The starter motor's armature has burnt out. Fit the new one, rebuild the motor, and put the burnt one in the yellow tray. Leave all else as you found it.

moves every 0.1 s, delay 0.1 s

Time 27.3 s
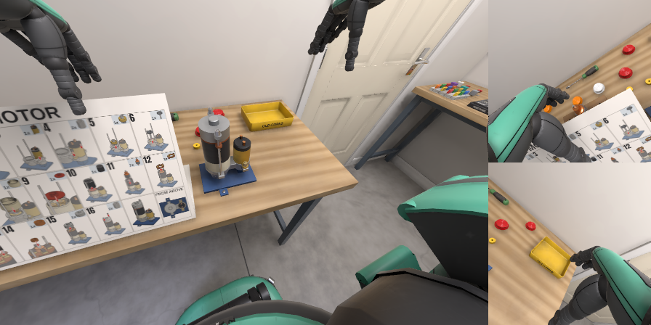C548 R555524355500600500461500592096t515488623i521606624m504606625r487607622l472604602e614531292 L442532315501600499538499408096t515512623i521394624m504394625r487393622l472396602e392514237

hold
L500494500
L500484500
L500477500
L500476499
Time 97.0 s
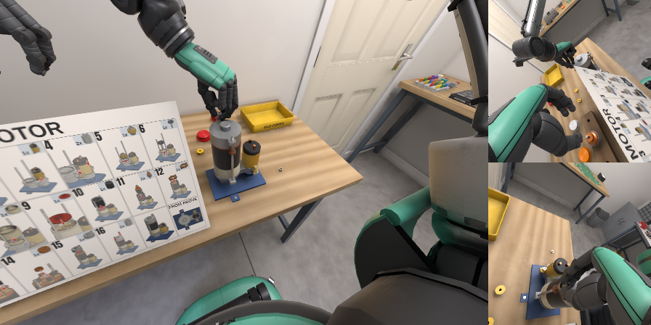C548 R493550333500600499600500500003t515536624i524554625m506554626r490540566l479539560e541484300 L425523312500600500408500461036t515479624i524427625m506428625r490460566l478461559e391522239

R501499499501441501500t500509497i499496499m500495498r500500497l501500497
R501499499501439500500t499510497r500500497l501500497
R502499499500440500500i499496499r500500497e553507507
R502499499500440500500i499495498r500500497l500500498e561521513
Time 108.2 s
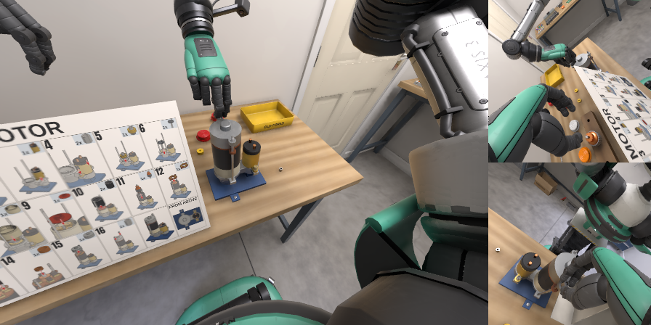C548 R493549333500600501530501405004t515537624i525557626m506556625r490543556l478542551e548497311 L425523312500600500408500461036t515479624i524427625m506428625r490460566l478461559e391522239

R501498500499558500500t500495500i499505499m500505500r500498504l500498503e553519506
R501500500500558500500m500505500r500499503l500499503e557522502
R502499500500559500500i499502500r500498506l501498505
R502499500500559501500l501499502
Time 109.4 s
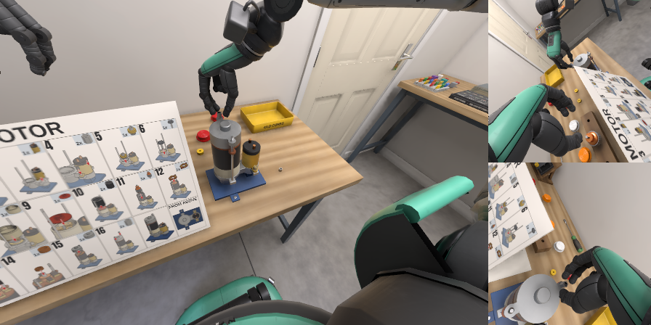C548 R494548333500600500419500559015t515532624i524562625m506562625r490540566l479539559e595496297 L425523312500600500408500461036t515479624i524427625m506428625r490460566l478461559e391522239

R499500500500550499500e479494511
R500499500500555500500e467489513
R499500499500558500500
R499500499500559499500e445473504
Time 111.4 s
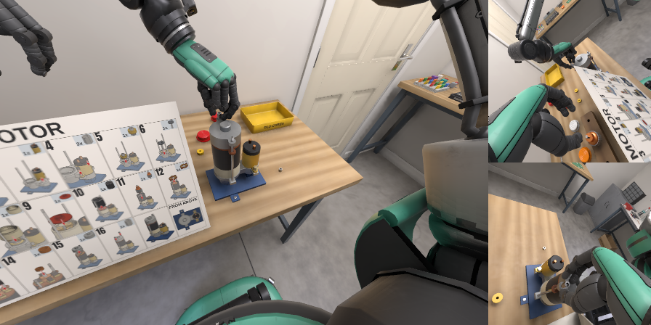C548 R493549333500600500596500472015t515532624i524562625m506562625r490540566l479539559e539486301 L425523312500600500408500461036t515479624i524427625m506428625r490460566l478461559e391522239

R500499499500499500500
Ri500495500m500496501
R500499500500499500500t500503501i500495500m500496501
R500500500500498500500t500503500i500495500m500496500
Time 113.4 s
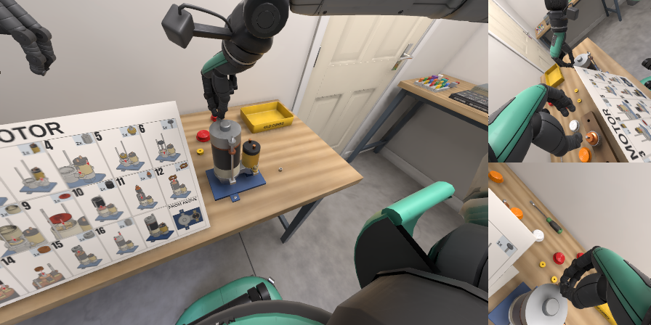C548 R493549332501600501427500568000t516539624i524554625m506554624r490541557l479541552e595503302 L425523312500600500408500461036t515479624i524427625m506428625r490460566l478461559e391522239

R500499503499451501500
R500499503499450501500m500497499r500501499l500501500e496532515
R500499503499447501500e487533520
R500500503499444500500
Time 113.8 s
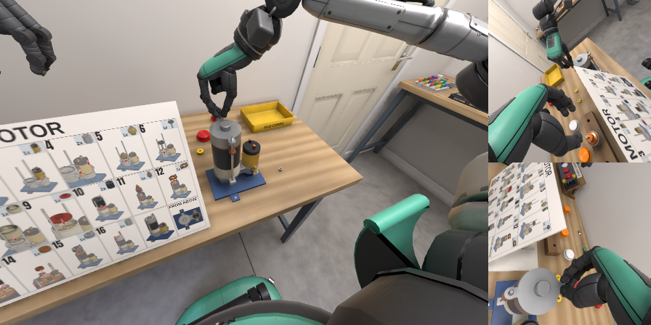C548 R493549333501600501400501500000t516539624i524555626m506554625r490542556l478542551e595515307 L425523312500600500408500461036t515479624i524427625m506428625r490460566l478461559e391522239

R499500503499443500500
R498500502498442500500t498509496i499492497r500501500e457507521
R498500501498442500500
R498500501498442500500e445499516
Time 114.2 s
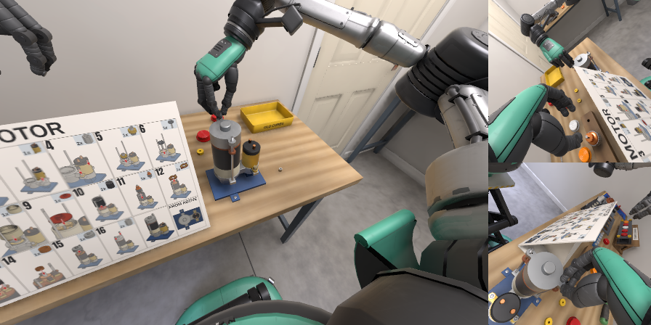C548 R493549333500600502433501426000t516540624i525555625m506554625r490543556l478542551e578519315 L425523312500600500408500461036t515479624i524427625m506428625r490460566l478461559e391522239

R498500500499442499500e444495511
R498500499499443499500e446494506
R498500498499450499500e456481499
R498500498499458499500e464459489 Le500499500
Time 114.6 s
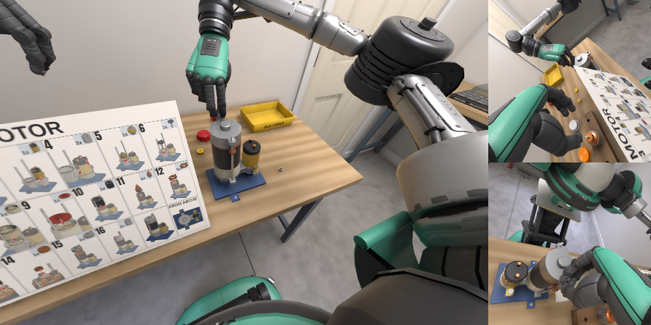C548 R493549333499600501498501400000t515540623i525554625m506554625r490543556l478542551e562517318 L425523312500600500408500461036t515479624i524427625m506428625r490460566l478461559e391522239

R499500498500463499500e466447481
R499499498500460499500e461446473
R499499499500454499500e462454469
R500499500500462499500e473471477
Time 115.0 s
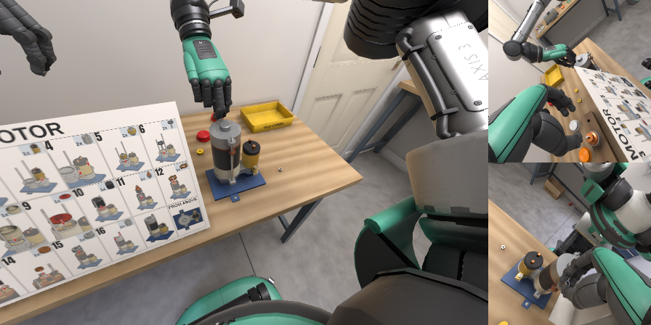C548 R492549333499600500554501416000t514539623i525553625m506554625r490543556l478542551e547498311 L425523312500600500408500461036t515479624i524427625m506428625r490460566l478461559e391522239

R500499500500480499500
Rt501509498m500495498
Rt501505499i498496499m500497499
hold
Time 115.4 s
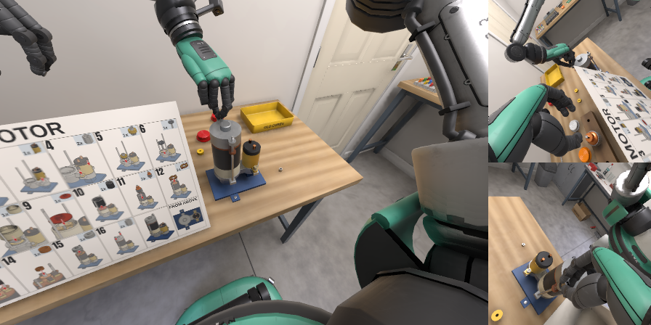C548 R493549333500600500575500433000t514539624i525553625m506554625r490543556l478542551e540491305 L425523312500600500408500461036t515479624i524427625m506428625r490460566l478461559e391522239

R500498499t501506498m500496498
R500497499m500497498e498497497
R500495500500502500500e497495495
R500494500500505500500e499495495
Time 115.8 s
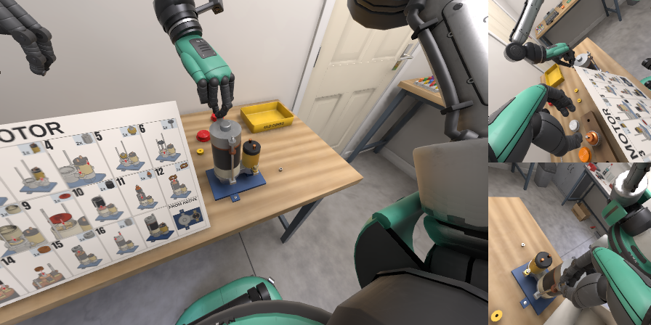C548 R493548333500600500574500433000t515539624i524554626m507554625r490543556l478542551e540490304 L425523312500600500408500461036t515479624i524427625m506428625r490460566l478461559e391522239

R500492500500509500500e499496497
R500492500500513500500e501496496
R500493500500512500500e501497497
R500496500
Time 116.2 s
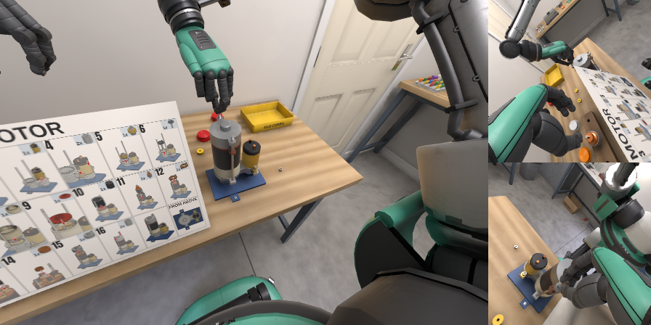C548 R493545333500600500562500422000t515539624i524554626m507554625r490543556l478542551e540488303 L425523312500600500408500461036t515479624i524427625m506428625r490460566l478461559e391522239

hold
hold
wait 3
R501500499
hold
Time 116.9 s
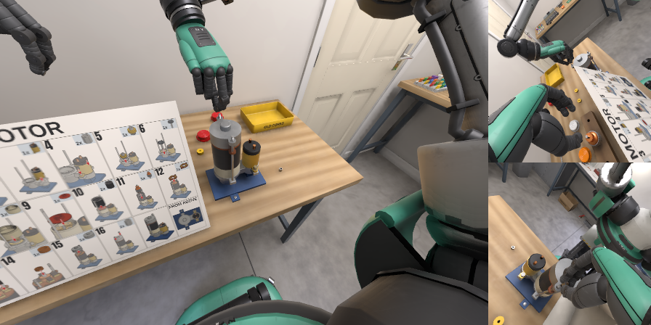C548 R493545333500600500562500421000t515539624i524554626m507554625r490543556l478542551e540488303 L425523312500600500408500461036t515479624i524427625m506428625r490460566l478461559e391522239

Rt502506499i498495498
R500500500
hold
R501499500500501500500
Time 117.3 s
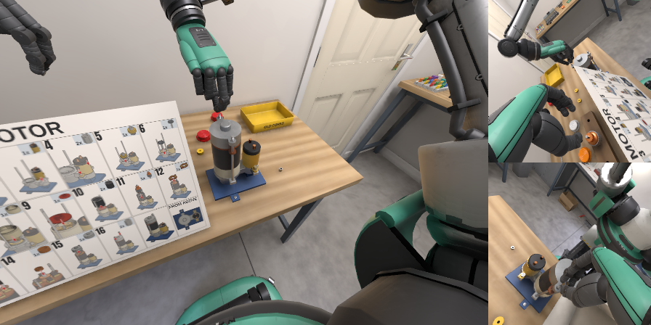C548 R493545333500600500562500421001t516539625i524554626m507554625r490543556l478542551e540488303 L425523312500600500408500461036t515479624i524427625m506428625r490460566l478461559e391522239

R507494502500504500500
R516489504500508500500e512493498
R530491508500514500500e528496503
R542497511500518501500e546504510
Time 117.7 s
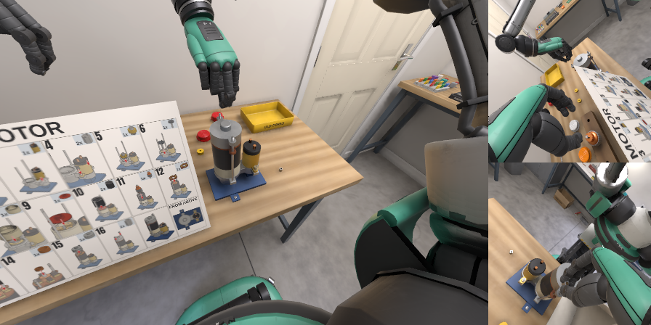C548 R497542334500600500555500416001t516539625i524554626m507554625r490543556l478542551e543487303 L425523312500600500408500461036t515479624i524427625m506428625r490460566l478461559e391522239

R550501514499521501500e556513513
R552503515499523500500e557518510
R551511514500524499500e556524508
R546521513500523499500e552530506
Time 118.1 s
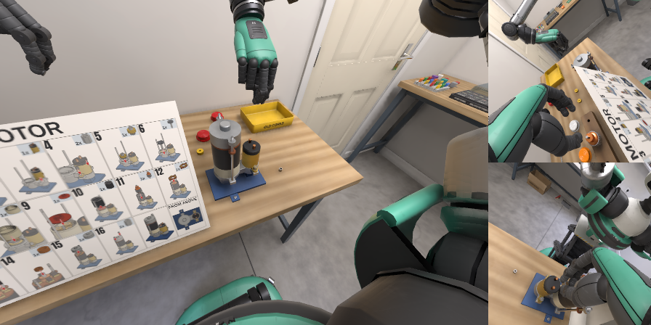C548 R520544341499600500522500402001t516539625i524554626m507554625r490543556l478542551e570494308 L425523312500600500408500461036t515479624i524427625m506428625r490460566l478461559e391522239

R537534510500523499500e545535505
R527544507500523500500e539537503
R516550504500523500500e531534501
R509552502500523500500e525531499
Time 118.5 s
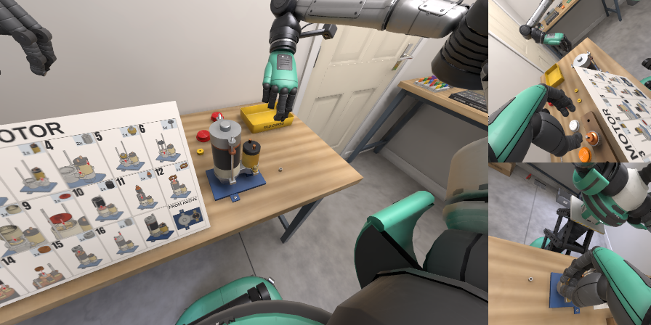C548 R532562344500600500488500401001t516539625i524554626m507554625r490543556l478542551e587509309 L425523312500600500408500461036t515479624i524427625m506428625r490460566l478461559e391522239

R506553501500523500500t500507497i499493497e522528497
R504552501500523500500t500508497e520528497
R503548500500521500500t501510496i498493497m499496498
R503543500501517500500i498494498
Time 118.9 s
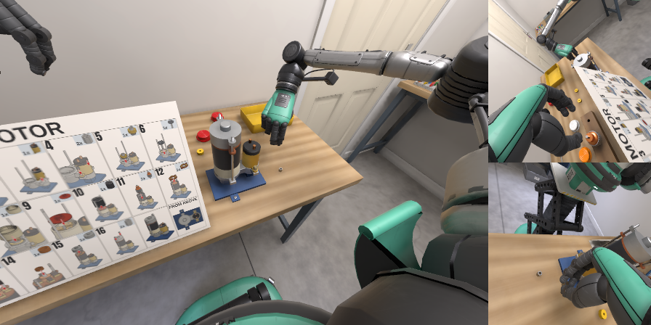C548 R534583345500600499456500410000t515539624i524553625m506554625r490543556l478542551e594520308 L425523312500600500408500461036t515479624i524427625m506428625r490460566l478461559e391522239

R501535500501511500500i498493498
R500528499e503516500
R500516500500501501500t501507498m500497499e501510500
Rt501506498i498494497e501503499
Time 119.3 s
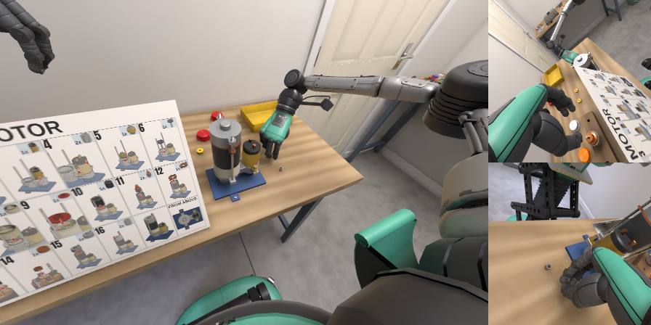C548 R535596345500600499447500415000t515540624i525554626m506554625r490543556l478542551e596526308 L425523312500600500408500461036t515479624i524427625m506428625r490460566l478461559e391522239

R500499500t501505499i498494498
Rt501506498i498495498
Rt501505498m500499500
R500503500t501504498i499496498r500500501l501499501
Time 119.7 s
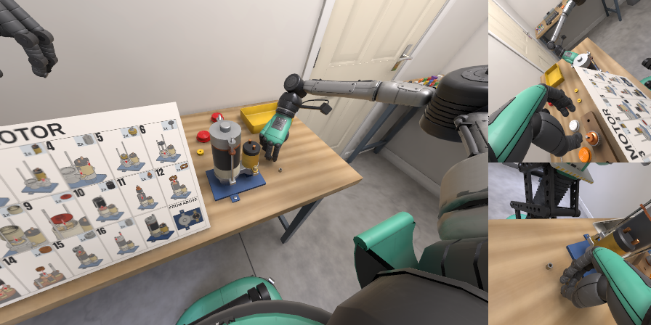C548 R535596345500600500447500415000t515539624i524553626m506554625r490543556l478542551e596526308 L425524312500600500408500461036t515479624i524427625m506428625r490460566l478461559e391522239

R500507500t501503499i499497499m501500500r500499502l501499502
R500509500r500499502
R500507500r500499502l500499502
R500506500
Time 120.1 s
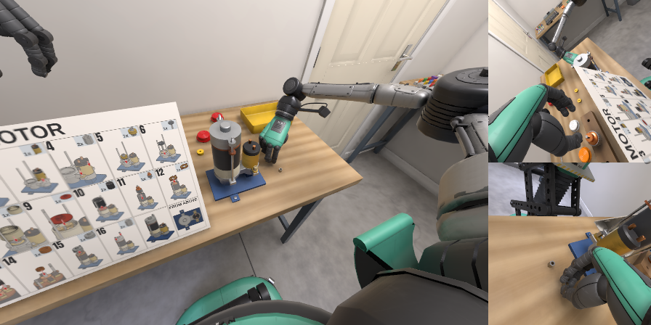C548 R535599345500600500447500415001t515538624i524554626m506554625r490542559l479541553e596528308 L425523312500600500408500461036t515479624i524427625m506428625r490460566l478461559e391522239

R500504499t500503500r500500502
R500502499l501500501
Rr500500501
Rt501503499i499498499r500499501l500500501
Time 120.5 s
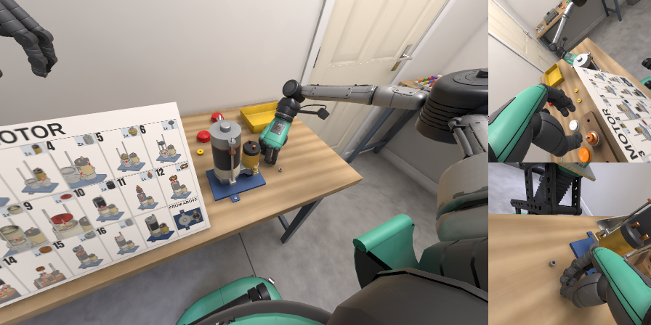C548 R534600345500600500447500415001t515538625i524553626m506554625r490542561l479540555e596528309 L425523312500600500408500461036t515479624i524427625m506428625r490460566l478461559e391522239

hold
Rt501502499
R501502500t500501500i500499500
Rt500499500i501500500m500501500r500501499
Rt500498500i500501500m500502500
R501501500t500497500i500502500m500503500
R501495500t500497500i500503500m500503500
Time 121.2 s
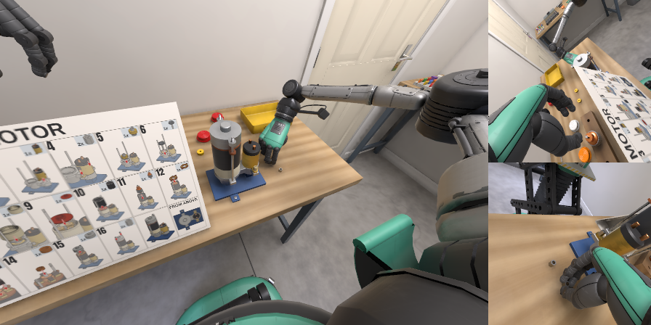C548 R535600345500600500447500415004t515537624i524554625m506556625r490542560l478540555e596528309 L425523312500600500408500461036t515479624i524427625m506428625r490460566l478461559e391522239

R500486500t500493500i500508500m500506500r500500501
R500473500t500490500i499513500m500510500r500500502l500500502
R500463500500501500500t500486500i499516500m500514500l501499503
R499454500500505500500t500484500i500516500m500516500r500500502e507486494
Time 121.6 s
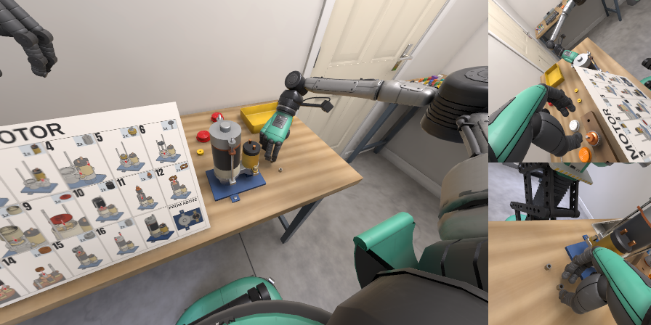C548 R535590345499600500447500415026t515526624i523568625m506567625r490542562l478540557e597526307 L425523312500600500408500461036t515479624i524427625m506428625r490460566l478461559e391522239

R499449500500509500500t500483500i500516500m500517500r500500502l501499502e509484492
R500447500500511500500t500483500i500517500m500517500e509487491
R500446500500511500500t500482500i500517500m500517500r500500502l500500501e507487492
R499447499499510500500t500482500i500517500m500517500r500499501
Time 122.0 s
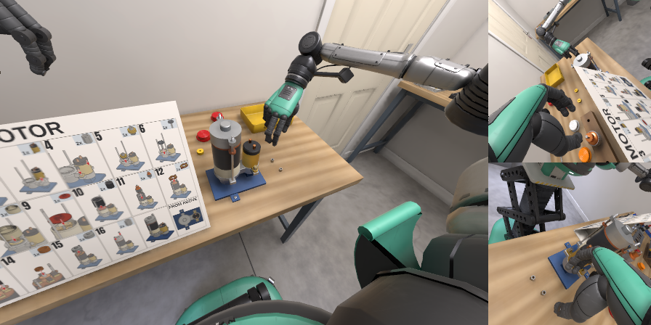C548 R535568345499600501435500424070t515504625i524590626m507589625r490542564l479539559e601519303 L425523312500600500408500461036t515479624i524427625m506428625r490460566l478461559e391522239

R496447498499510500500t500487500i500512500m500513500
R489450494500510500500i500507500r500499501
R480454489500511500500
R470464482500511500500e495484499
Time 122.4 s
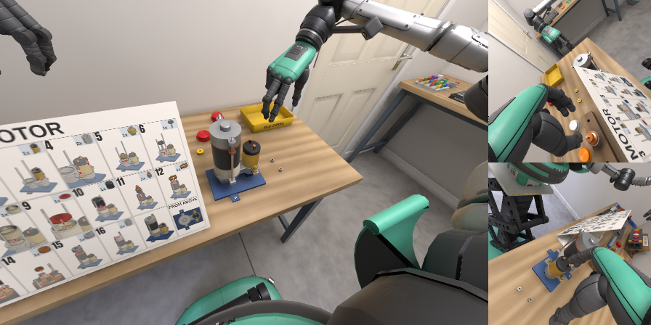C548 R530547342499600500424500434095t515492624i524601626m507602625r491540566l479539559e601514302 L425523312500600500408500461036t515479624i524427625m506428625r490460566l478461559e391522239

R461475478500510500500
R456486475500510500500
R454494473499510500500
R455499473499511501500e490489503
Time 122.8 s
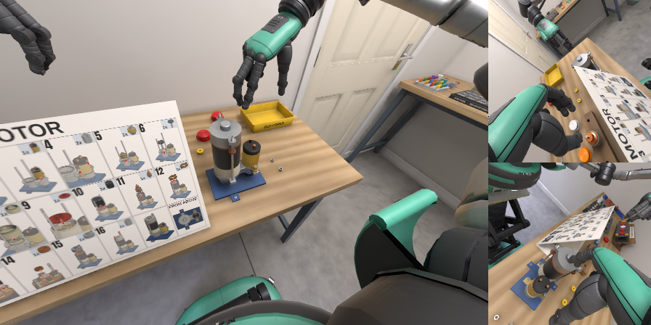C548 R513539332500600500415500447095t515492624i524600626m507602625r491540566l479539559e598509302 L425523312500600500408500461036t515479624i524427625m506428625r490460566l478461559e391522239

R457503474500510501500e489488503
R466512479501509501500e493493502
R478522486500508501500
R490527494500506501500
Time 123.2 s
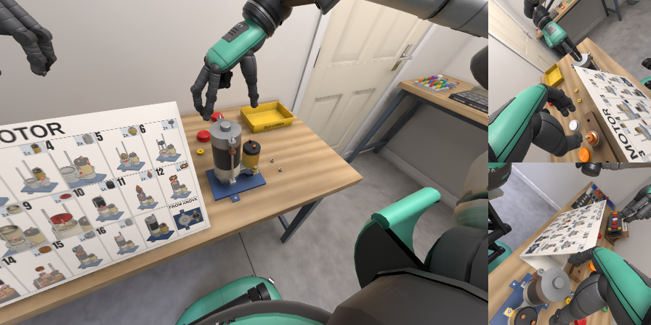C548 R498544323500600500409500459095t515492624i524600626m507602625r491540566l479539559e595506304 L425523312500600500408500461036t515479624i524427625m506428625r490460566l478461559e391522239

R497527499
R500524501
R501519500
R501511499
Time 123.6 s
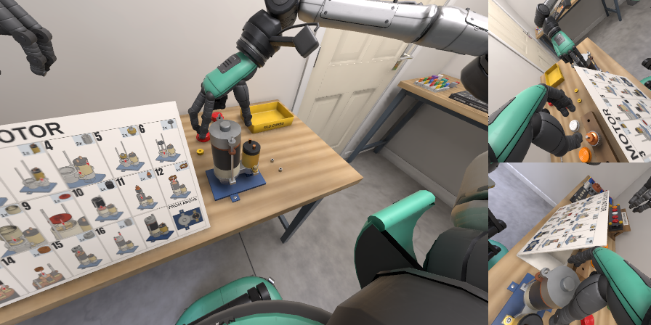C548 R497554323500600500408500461095t515492624i524600626m507602625r491540566l479539559e596510304 L425523312500600500408500461036t515479624i524427625m506428625r490460566l478461559e391522239

hold
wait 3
R499499500t500504500i500501499m500497500
Rt500509500i500495499m500492500
Rt500512500i500492499m500488500
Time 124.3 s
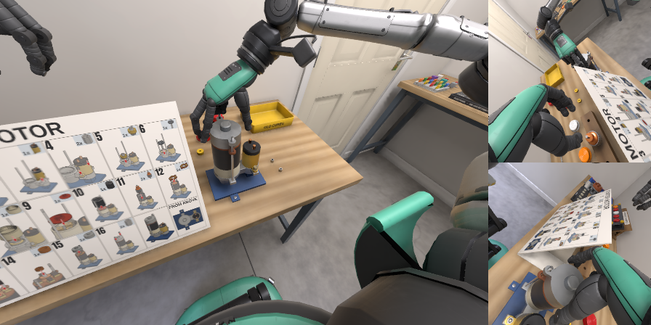C548 R497555323499600500408500461090t515494624i524599626m507600625r491540566l479539559e596510304 L425523312500600500408500461036t515479624i524427625m506428625r490460566l478461559e391522239

R500500500499500500500t500512500i500493499m500488500
Rt500505500i500492499m500494500
Ri500496500m500495500
Ri500495500m499500500
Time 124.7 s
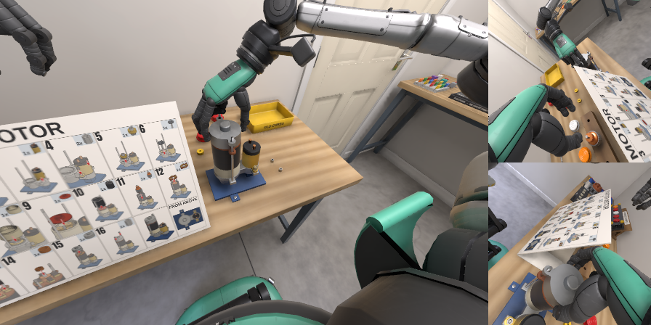C548 R497555323499600499408499461069t515505624i523589625m507589625r491540566l479539559e596510305 L425523312500600500408500461036t515479624i524427625m506428625r490460566l478461559e391522239

Rt500506500i500499500m500499500
Rt500513500i500496500m500496499r500500498l500500498
Rt501519499i500493500m500492499r500500497
Rt501519499i499491500m500491499l501500497
Rt501519499i499490500m500490499r499500497
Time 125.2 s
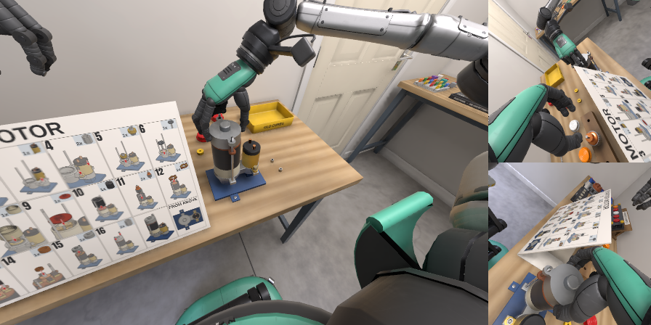C548 R497555323499600499408499461066t515507624i524588625m506588625r491540563l479539557e596510305 L425523312500600500408500461036t515479624i524427625m506428625r490460566l478461559e391522239

R500498500r499500497l501501498
R500494500r500500497l500500498
R500489500r500500497l500500498
R500484500e498492498
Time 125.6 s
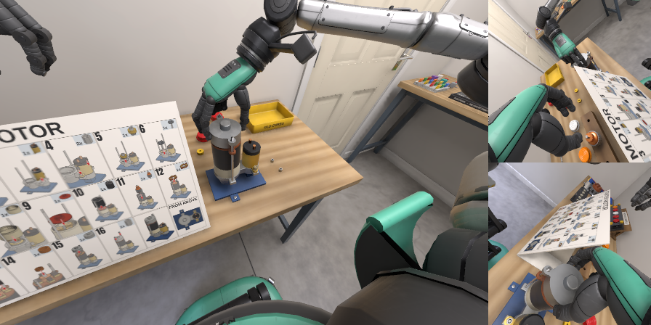C548 R497553323499600499408499461066t515507624i524588625m506587625r490540560l479539554e596510304 L425523312500600500408500461036t515479624i524427625m506428625r490460566l478461559e391522239

R500481500r500501497l500501498
R502477501
R507476503
R522483509r500501499l500501499
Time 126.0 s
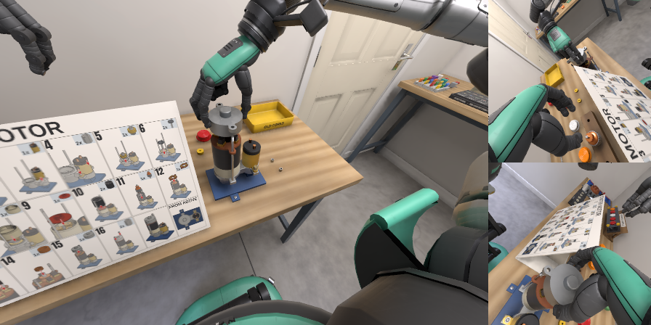C548 R498544323499600500408499461066t515507624i524588625m506587625r490541557l479540552e596507303 L425523312500600500408500461036t515479624i524427625m506428625r490460566l478461559e391522239

R538492516e518508490
R548497521e522511487
R551499522r499501499l500501499e521513487
R551500522500500499500e519515488
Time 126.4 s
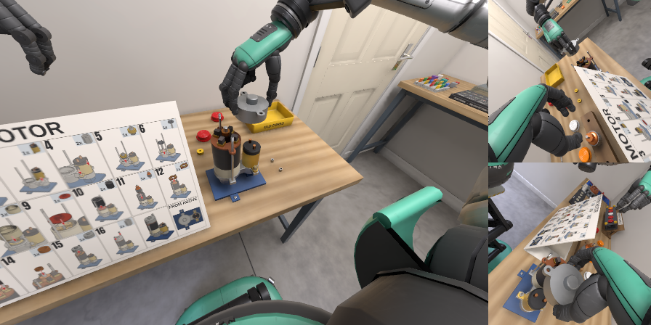C548 R516542331499600500408499461066t515507624i524588625m506587625r490542556l478541551e604512298 L425523312500600500408500461036t515479624i524427625m506428625r490460566l478461559e391522239

R550500522e516513489
R550501522e513510490
R550503522
R549511521
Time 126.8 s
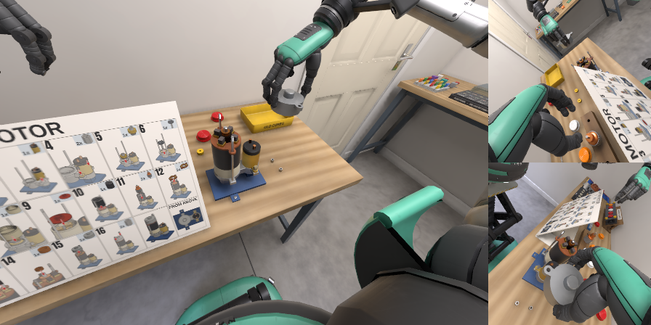C548 R538543341499600500408499461066t515507624i524588625m506587625r490542556l478542551e611517294 L425523312500600500408500461036t515479624i524427625m506428625r490460566l478461559e391522239

R545520520
R537533516
R528543512
R519550508
